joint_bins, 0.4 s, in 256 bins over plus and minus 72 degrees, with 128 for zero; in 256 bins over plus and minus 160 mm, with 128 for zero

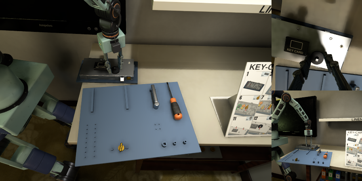R joints -9 32 41 120 -33 39 -57, 333 287 64, 0 2 -100, 78 63 1, 42. Torso joints 309. Base. Camera 506 -228 613, -7 59 -81, 99 17 3

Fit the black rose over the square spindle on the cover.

128 129 128 128 128 128 128 97 128 128 128 128
